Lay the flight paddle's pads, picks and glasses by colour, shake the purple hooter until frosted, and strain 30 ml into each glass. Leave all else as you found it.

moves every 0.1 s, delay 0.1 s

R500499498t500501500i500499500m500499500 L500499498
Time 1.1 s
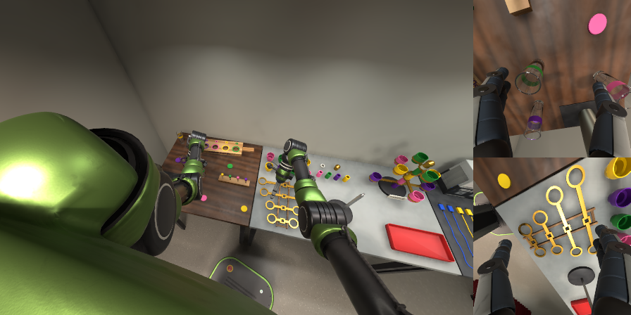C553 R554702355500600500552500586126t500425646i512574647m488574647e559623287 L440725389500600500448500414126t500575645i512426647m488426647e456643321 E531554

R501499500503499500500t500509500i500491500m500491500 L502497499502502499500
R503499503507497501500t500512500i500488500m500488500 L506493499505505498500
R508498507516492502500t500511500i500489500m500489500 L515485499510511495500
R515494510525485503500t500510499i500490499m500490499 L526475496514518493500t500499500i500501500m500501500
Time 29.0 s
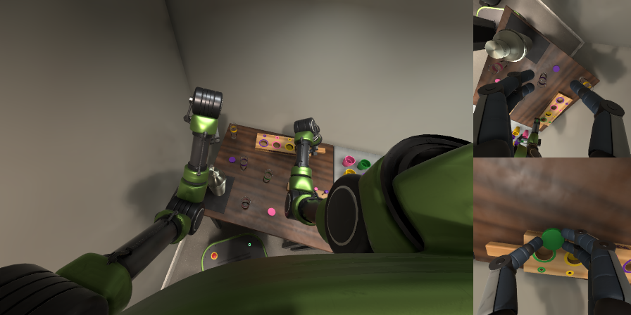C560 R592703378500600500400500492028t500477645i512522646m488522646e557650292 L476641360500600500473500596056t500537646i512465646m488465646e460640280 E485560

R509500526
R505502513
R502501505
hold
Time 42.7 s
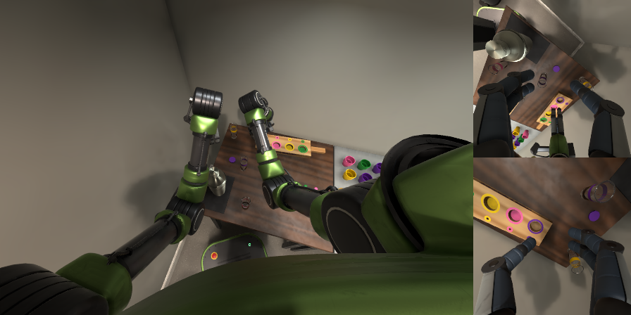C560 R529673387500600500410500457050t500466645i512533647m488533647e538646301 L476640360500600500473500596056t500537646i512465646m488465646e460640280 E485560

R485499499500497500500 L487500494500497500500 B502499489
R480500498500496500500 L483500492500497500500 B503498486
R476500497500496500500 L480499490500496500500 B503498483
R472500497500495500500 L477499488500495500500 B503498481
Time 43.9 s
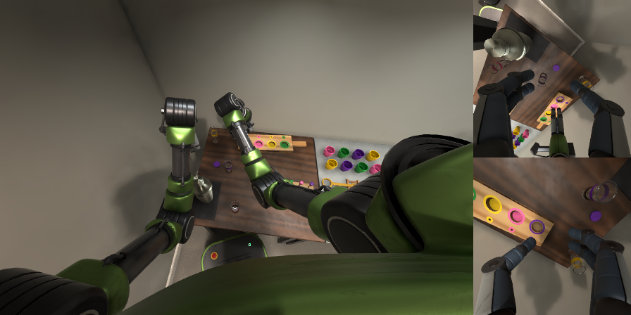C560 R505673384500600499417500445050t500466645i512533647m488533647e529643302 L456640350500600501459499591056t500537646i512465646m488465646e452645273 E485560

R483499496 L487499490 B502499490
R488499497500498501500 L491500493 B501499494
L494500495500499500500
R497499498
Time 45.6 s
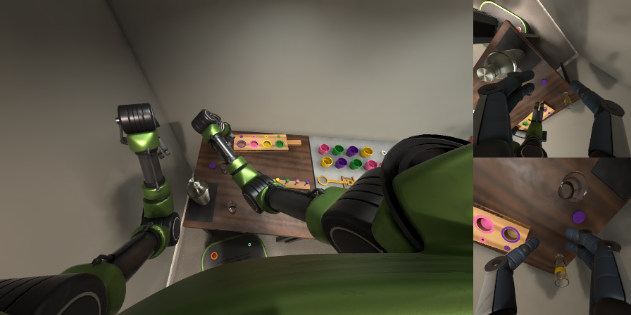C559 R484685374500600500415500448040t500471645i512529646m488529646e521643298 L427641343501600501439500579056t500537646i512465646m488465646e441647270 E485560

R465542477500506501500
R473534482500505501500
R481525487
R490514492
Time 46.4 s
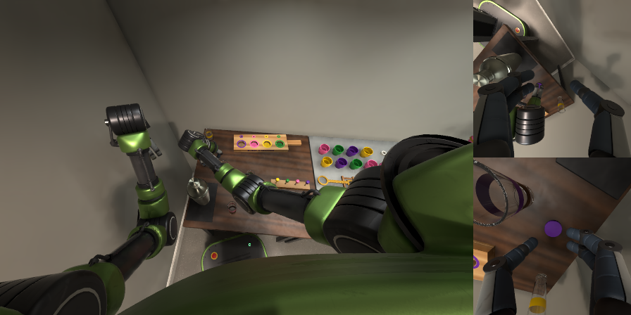C559 R467705364500600500410500457044t500469645i512530646m488530646e514640297 L419641342500600500434500575056t500537646i512465646m488465646e439647270 E485560

hold
hold
hold
R502499500 L503499500
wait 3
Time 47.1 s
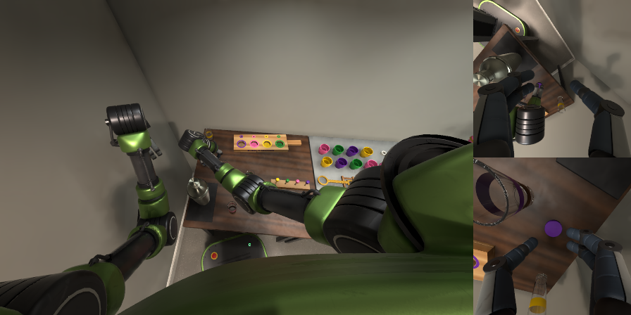C559 R467705364500600500410500457044t500469645i512530646m488530646e514640297 L419641342500600500434500575056t500537646i512465646m488465646e440647270 E485560

hold
R500504499
R500510499
R499518498
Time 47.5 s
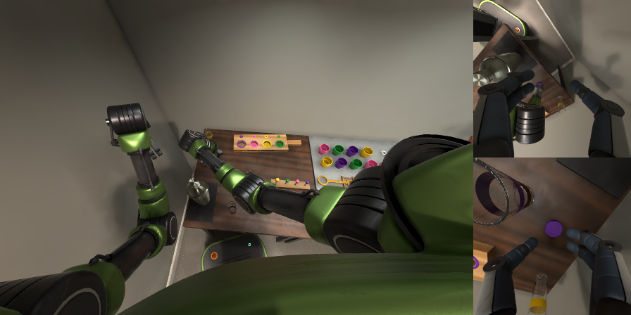C559 R467705365500600500410500457044t500469645i512530646m488530646e514640297 L419641342500600500434500575056t500537646i512465646m488465646e440647270 E485560

R499523498
R499523498
R500520499
R500516499500501500500
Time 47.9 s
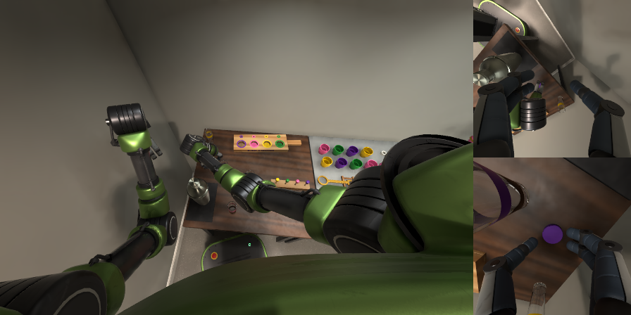C559 R467713364500600500410500457044t500469645i512530646m488530646e512639298 L419641342500600500434499575056t500537646i512465646m488465646e440647270 E485560

R501513499
R501508499
R501504499
hold
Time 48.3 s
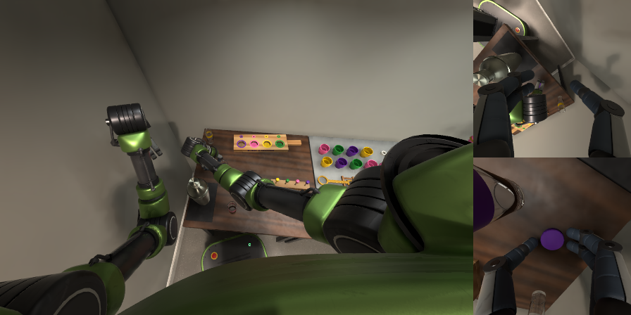C559 R466717364500600500410500457044t500469645i512530646m488530646e511638299 L419641342500600500434499575056t500537646i512465646m488465646e440647270 E485560

Rt500503500i500497500m500497500
Rt500504500i500496500m500496500
hold
Rt500504500i500496500m500496500
Rt500504500i500496500m500496500
Ri500496500m500496500
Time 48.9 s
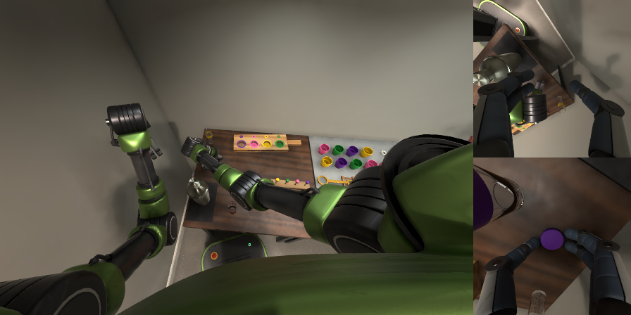C559 R466717364500600500410500457038t500471645i512527646m488527646e511637299 L419641342500600500434500575056t500537646i512465646m488465646e440647270 E485560

Rt500504500i500496500m500496500
Rt500504500i500496500m500496500
Ri500496500m500496500
Rt500499500i500501500m500499500
Rt500503500i500499500m500499500
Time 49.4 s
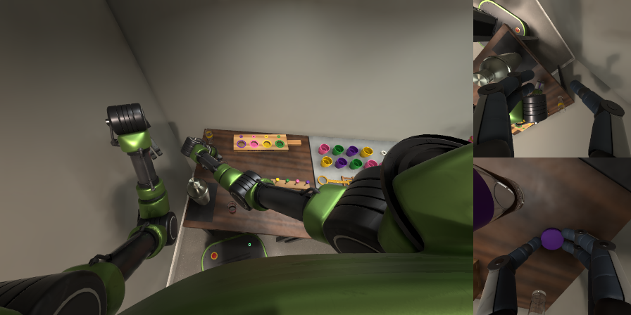C559 R466717365500600500410500457031t500474645i512523646m488522646e511637299 L419641342500600500434499575056t500537646i512465646m488465646e439647270 E485560

Rt500506498i500497499m500497499
R501500499t500509498i500494499m500495499
R501495499
R503488501i500493498m500494498
R511480507m500493498
R521475515
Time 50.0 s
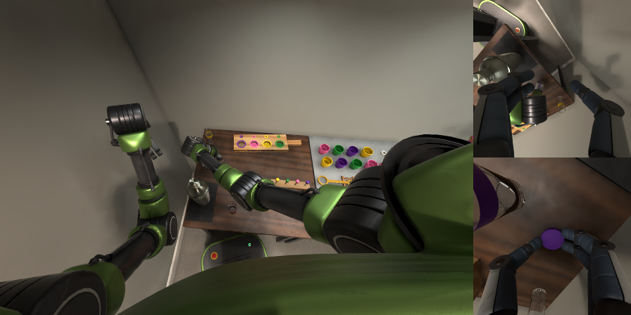C559 R467715365500600500410500457028t500476645i512522646m488522646e511638299 L419641342500600500434500575056t500537646i512465646m488465646e440647270 E485560

R533474525
R543475533
R549478538
R551480540
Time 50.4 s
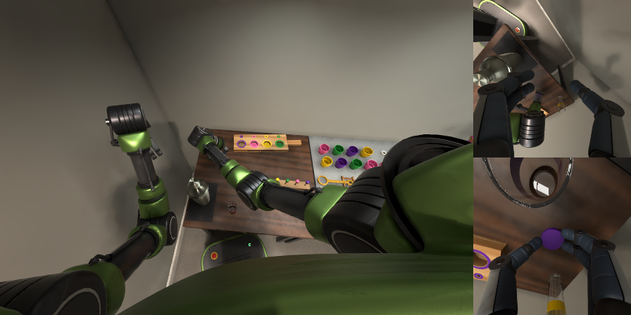C559 R477707373500600500410499457028t500476645i512522646m488521646e517640300 L419640342500600501434499575056t500537646i512465646m488465646e440647270 E485560

R552483541
R553485541
R552489540
R549494538
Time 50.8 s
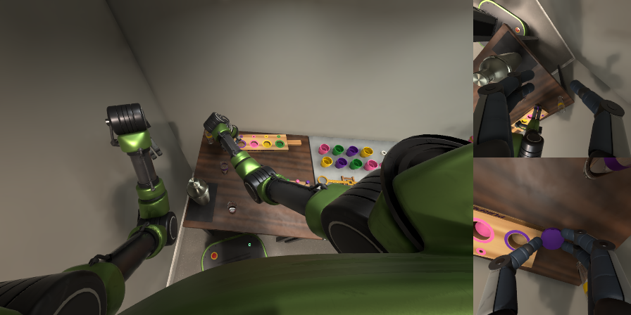C559 R494701387499600499410499457028t500476645i512522646m488521646e523640305 L419641342500600500434500575056t500537646i512465646m488465646e439647270 E485560

R540500530
R528503521
R516503511
R507502504501500499500
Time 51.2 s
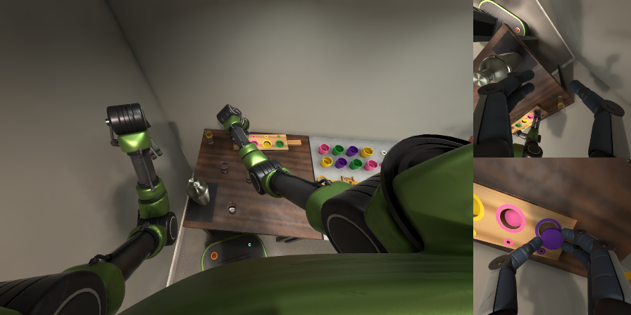C560 R506701397499600499410499457028t500476645i512522646m488521646e527637311 L419641342500600500434499575056t500537646i512465646m488465646e439647269 E485560

hold
hold
hold
hold
hold
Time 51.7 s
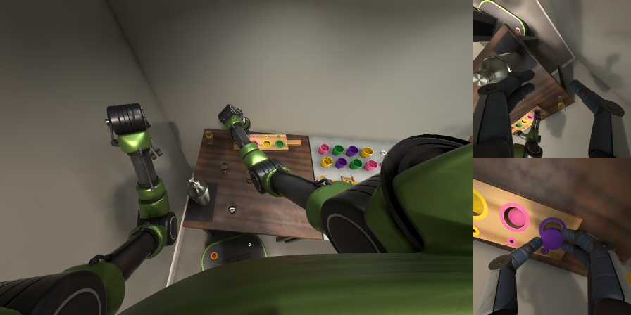C560 R507702398500600500410500457028t500476645i512522646m488521646e528637312 L419641342500600500434499575056t500537646i512465646m488465646e439647270 E485560

R500507499
R500514499
R500520499
R500520499t500506498i500495499m500495499
R500514499t500502500i500498500m500498500
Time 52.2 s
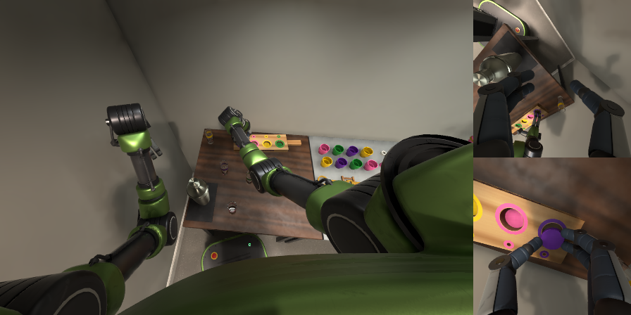C559 R507706398500600500410500457028t500476645i512522646m488521646e527636313 L419640342500600500434499575056t500537646i512465646m488465646e439647270 E485560

Rt500499500i500501500m500501500
Rt500498500i500502500m500502500
Rt500497500i500503500m500503500
Rt500497500i500503500m500503500
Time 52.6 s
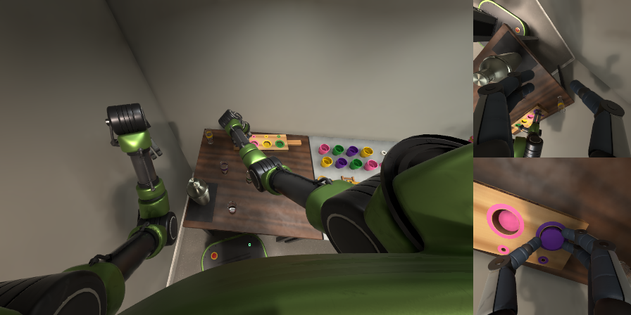C560 R507710398500600500410500457031t500475645i512523646m488523647e527636313 L419641342500600500434499575056t500537646i512465646m488465646e439647269 E485560

Ri500503500m500504500
Ri500503500
Rt500499500
hold
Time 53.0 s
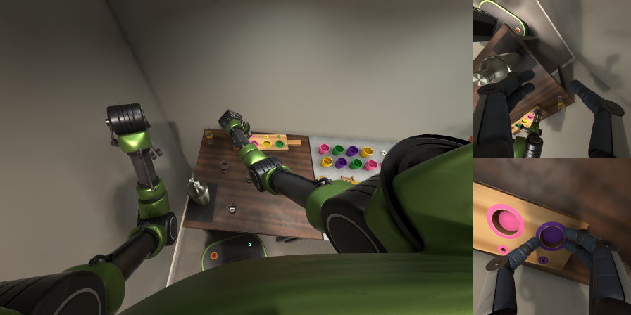C560 R507710398500600500410500457038t500472645i512527647m488527647e527636313 L419641342500600500434499575056t500537646i512465646m488465646e439647269 E485560

Rm500501500
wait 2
R502492498t500505500i500495500m500495500
R504485495500499500500
R511480485500498500500t500505500i500495500m500495500
R518478474500496500500t500505500i500495500m500495500
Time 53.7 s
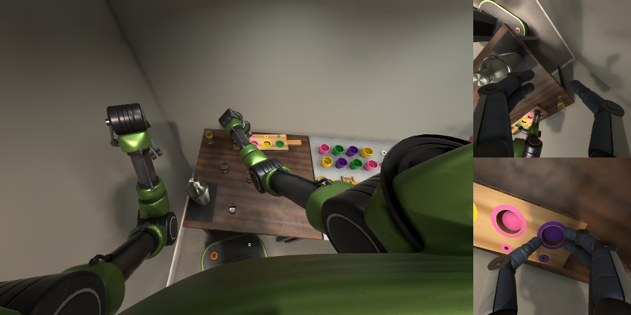C560 R508707397500600500410500457031t500475645i512524647m488524647e527637312 L419641342500600500434500575056t500537646i512465646m488465646e439647269 E485560

R526479463500494500500t500502500i500498500m500498500
R531479457500492500500t500506499i500495499m500495499
R535480452500490500500t500501500i500499500m500499500
R538481449499488500500t500504499i500496499m500496499
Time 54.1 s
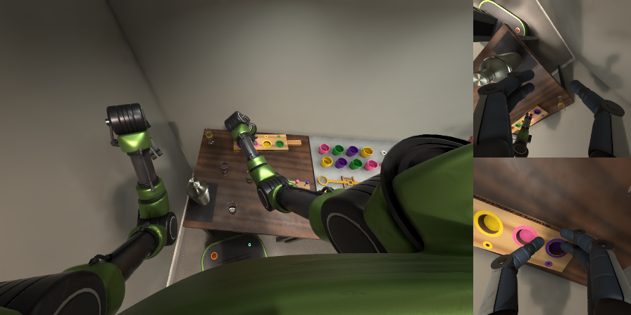C559 R516700386500600501413500451022t500480645i512520646m488520646e534646300 L419640342500600500434500575056t500537646i512465646m488465646e439647270 E485560

R539482446499487500500t500499500i500500501m500500501
R539483445499487500500
R539484445500487500500t500498501
R539485446500487500500
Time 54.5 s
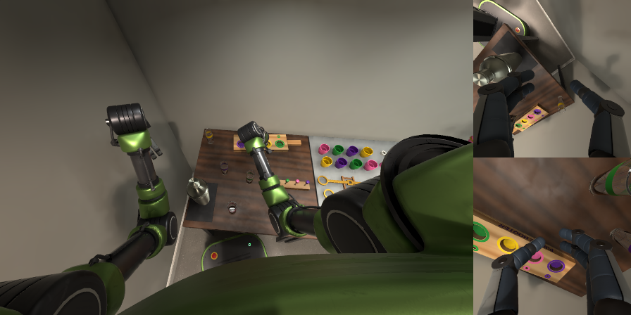C559 R529694369500600500421500439022t500480645i512519647m488519647e544653281 L419641342500600500434500575056t500537646i512465646m488465646e439647270 E485560

R539487446500487500500
R539489445500488500500
R538492446500489499500
R536495449500491499500
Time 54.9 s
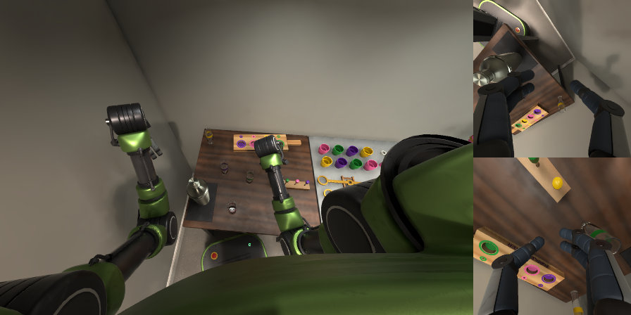C559 R542690352499600500431500428023t500479646i512520647m488519647e551656260 L419640342500600500434500575056t500537646i512465646m488465646e439647270 E485560

R529500459499494499500
R521503471499496500500
R511503484
R505502492
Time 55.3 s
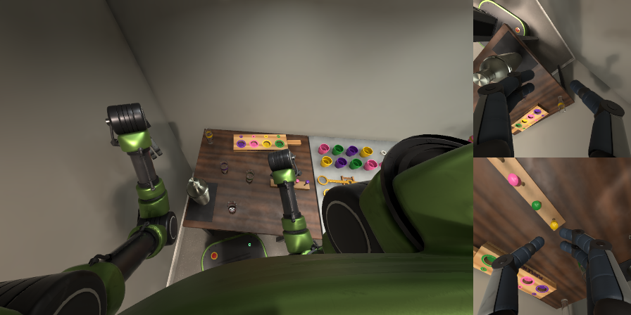C559 R551690339500600500436500423023t500479646i512520647m488519647e554654244 L419640343500600500434499575056t500537646i512465646m488465646e439647270 E485560

hold
hold
hold
hold
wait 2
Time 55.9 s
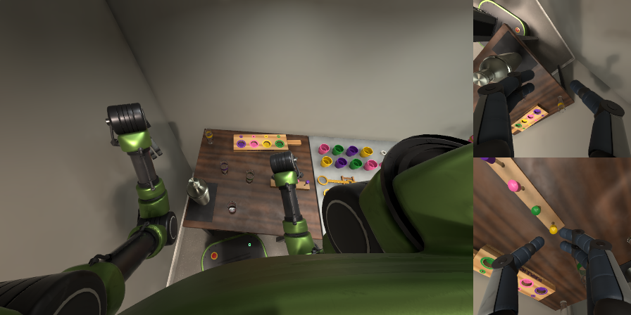C559 R552691338500600500437499423023t500479646i512520647m488519647e554653241 L419640343500600500434499575056t500537646i512465646m488465646e439647270 E485560

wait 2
R499507499
R499514499501500500500
R499522499
R499524499
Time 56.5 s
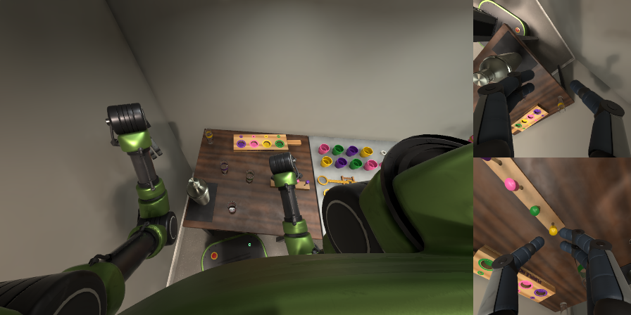C559 R552693338500600500437500423023t500479646i512520647m488519647e554653241 L419641343500600500434499575056t500537646i512465646m488465646e439647270 E485560

R500523499
R500520499
hold
R500506498
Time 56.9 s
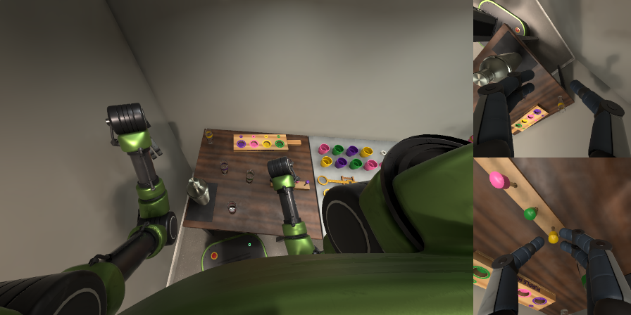C559 R551701338500600500437500423023t500479646i512520647m488519647e555653239 L419641343500600500434499575056t500537646i512465646m488465646e439647270 E485560

hold
R500500499t500505500i500495500m500495500
Ri500494500m500494500
Rt500505500i500494500m500494500
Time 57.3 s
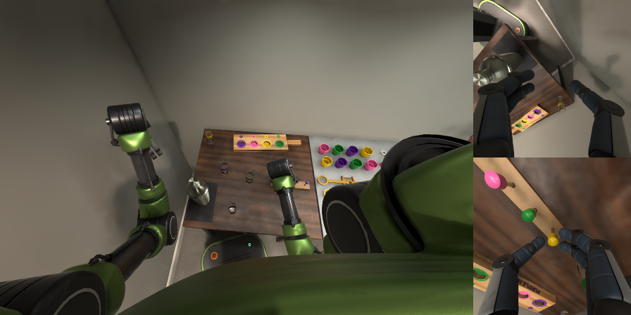C559 R551702338500600500437500423019t500481646i512518647m488518647e555653239 L419641343500600500434499575056t500537646i512465646m488465646e439647270 E485560

Rt500505500i500494500m500493500
Rt500505500i500494500m500494500
Rt500505499i500493499m500493499
Rt500500499i500498499m500493499
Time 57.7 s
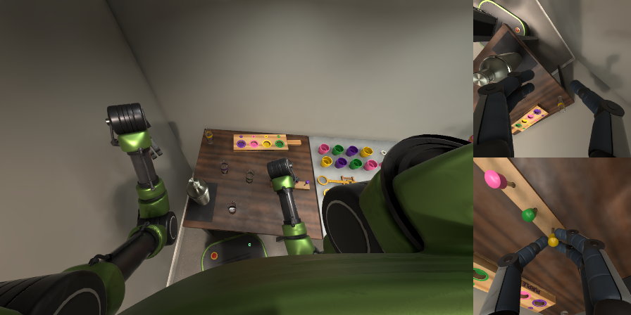C559 R551702338500600500437500423008t500486646i512512648m488510647e555653239 L419641343500600500434499575056t500537646i512465646m488465646e439647270 E485560

Rt500504498i500496498m500497498
Rt500508497i500494497m500497498
Rt500506498i500496498m500499499
R500499499
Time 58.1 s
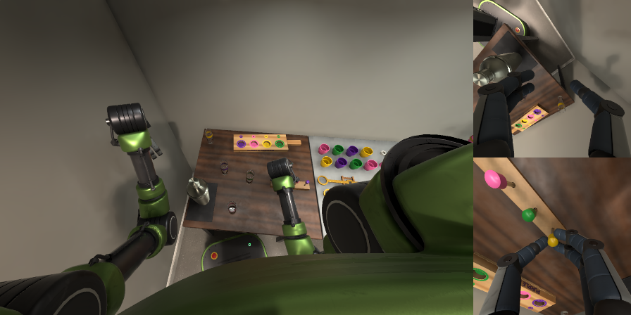C559 R551702338500600500437500423006t500487645i512511647m488508646e555653239 L419641343500600500434499575056t500537646i512465646m488465646e439647270 E485560

R500493499i500495498
R500485499
R500478501
R500474506500501500500
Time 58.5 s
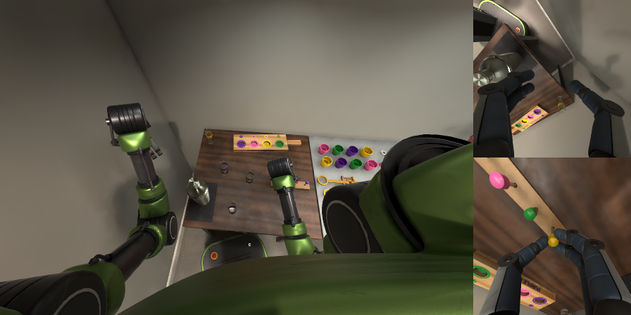C559 R551700338500600500437500423006t500487645i512512647m488509647e555653239 L419641343500600500434499575056t500537646i512465646m488465646e439647270 E485560

R498475523500502500500
R497479541500504500500
R495485557500505500500
R495489566500506499500
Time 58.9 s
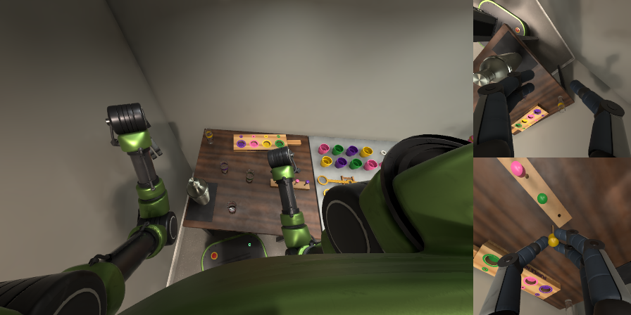C559 R551692347500600500435500424006t500487645i512512647m488509647e553655247 L419640343500600501434499575056t500537646i512465646m488465646e439647271 E485560

R495491570500507499500
R494492572500508500500
R494493571500509500500
R494495572501509500500t500505498i500494498m500497499
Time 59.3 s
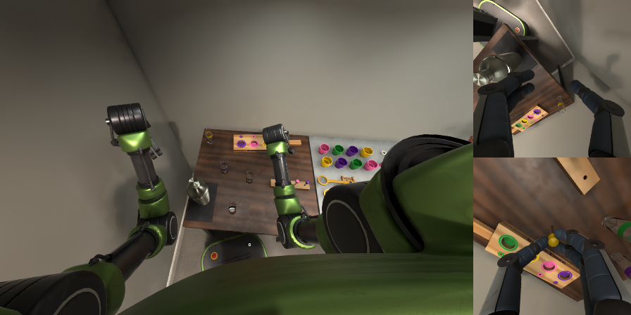C559 R549689369500600500429500430006t500487645i512512647m488509647e549655271 L419641342500600500434499575056t500537646i512465646m488465646e439647270 E485560

R494497571501509500500t500506498
R494499572501508500500i500493498
R495501570501507500500
R495503567501506500500
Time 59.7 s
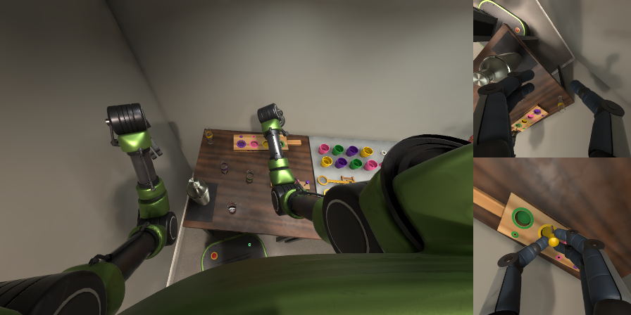C559 R547689394500600500422500437005t500487645i512512647m488509647e546649295 L419641342500600500434499575056t500537646i512465646m488465646e439647270 E485560

R496505553501505500500
R497506538
R498505520
hold
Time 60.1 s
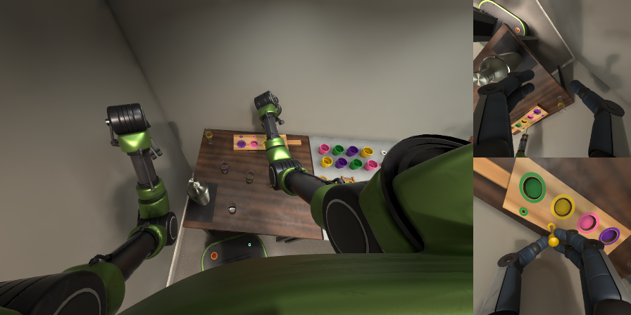C560 R545691411500600500419500442005t500487645i512511647m488509647e543639313 L419641342500600500434499575056t500537646i512465646m488465646e439647269 E485560

hold
hold
hold
hold
R499505499
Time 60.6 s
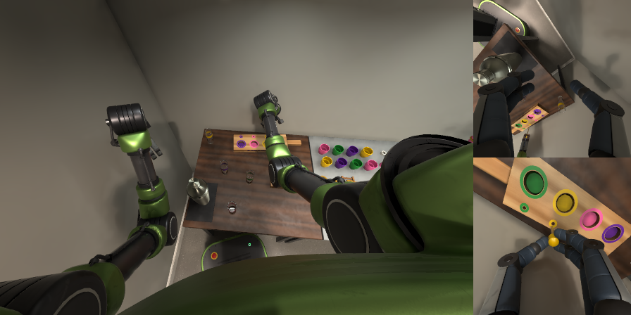C559 R545691412500600500419500442005t500487645i512511647m488509647e543638316 L419640342500600500434499575056t500537646i512465646m488465646e439647270 E485560

R498509498
R498512498
R498512498
R499511499
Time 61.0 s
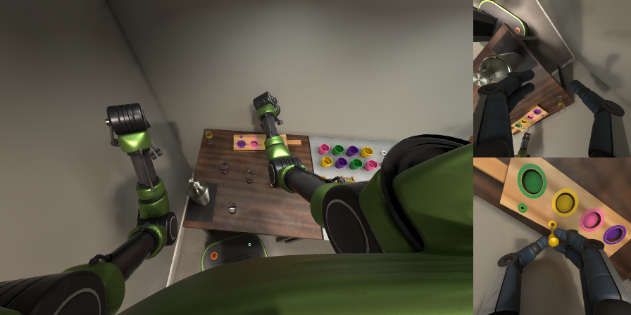C560 R545694412500600500419500442005t500487645i512511647m488509647e543638316 L419640342500600500434499575056t500537646i512465646m488465646e439647269 E485560

R500508499
R500504499
hold
hold
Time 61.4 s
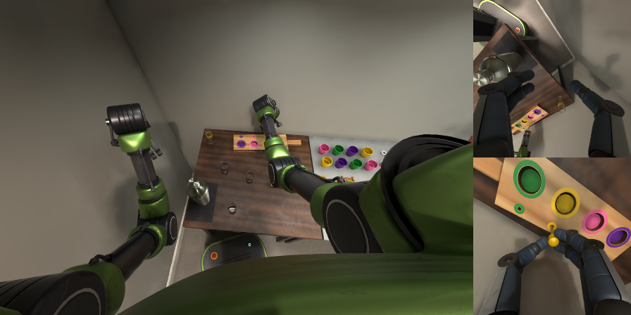C560 R544697412500600500419500442005t500487645i512511647m488509647e543637316 L419640342500600500434499575056t500537646i512465646m488465646e439647269 E485560

hold
R500503499
R500506499
R500509499
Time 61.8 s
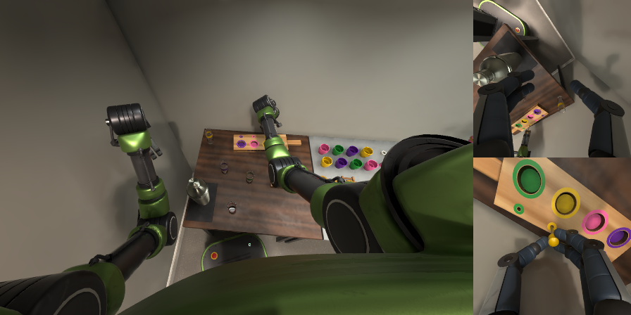C560 R544698412500600500419500442005t500487645i512511647m488509647e543638316 L419640342500600500434499575056t500537646i512465646m488465646e439647269 E485560

R500509499t500504499i500494498
R500507498t500501500i500498500m500499500
Rt500499500i500501500m500501500
Rt500498500i500502500m500502500
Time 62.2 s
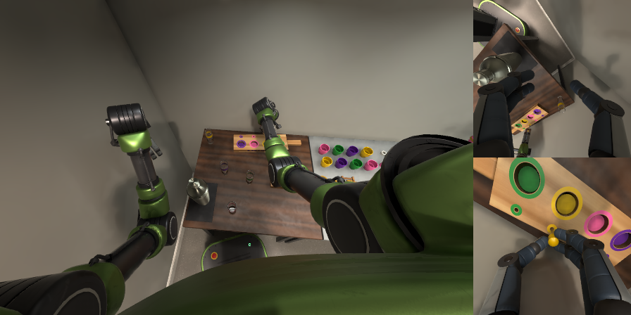C560 R544701412500600500419500442006t500487646i512512648m488509647e543637316 L419641342500600500434499575056t500537646i512465646m488465646e439647269 E485560

Rt500497500i500503500m500504500
Rt500497500i500503500m500504500
hold
Rt500500499i500502499m500504500
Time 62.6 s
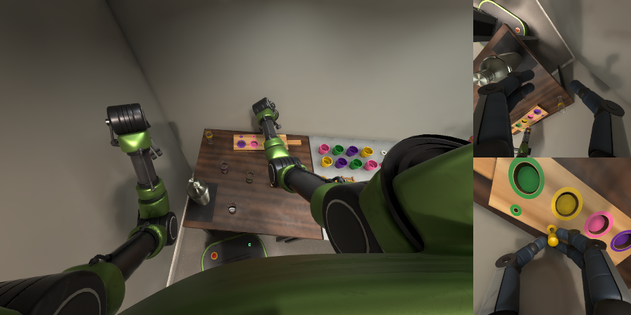C560 R544701412500600500419500442013t500483646i512515648m488512647e543637316 L419640342500600500434499575056t500537646i512465646m488465646e439647269 E485560

Ri500501499
Rt500501500
R500497499t500500501
R500491499
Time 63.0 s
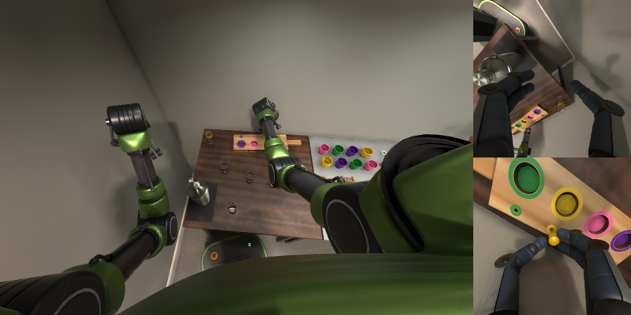C560 R544701412500600500419500442015t500484645i512516647m488516647e543637316 L419640342500600500434499575056t500537646i512465646m488465646e439647269 E485560

R500484497t500496500i500504500m500504500
R503477486t500496500
R507475471i500503500
R511477455500499500500
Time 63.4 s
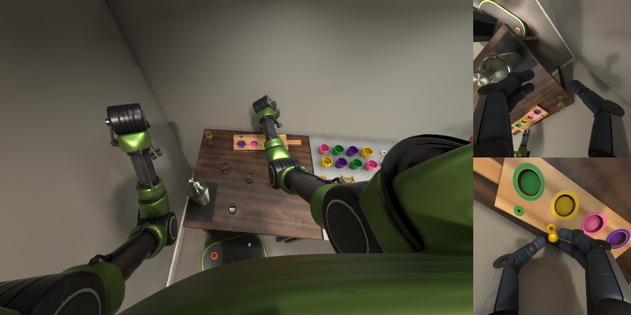C560 R545696410500600500419500442021t500481646i512519647m488519647e543638314 L419641342500600500434500575056t500537646i512465646m488465646e439647269 E485560

R514482443
R516487436500498500500
R516490433500498500500
R516492432499498500500
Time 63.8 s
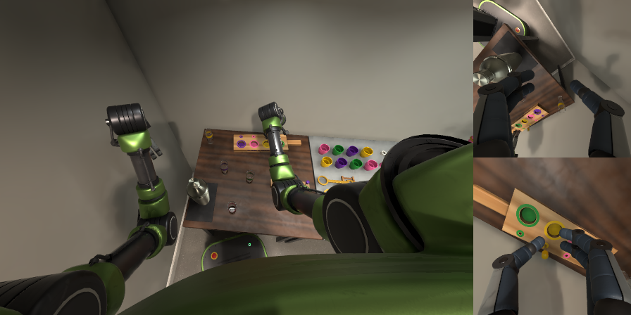C559 R550691392500600501420501440022t500480646i512520647m488520647e546648299 L419640342500600500434500575056t500537646i512465646m488465646e439647270 E485560

R516494432499497500500
R516495432
R517496432499497500500
R517497432
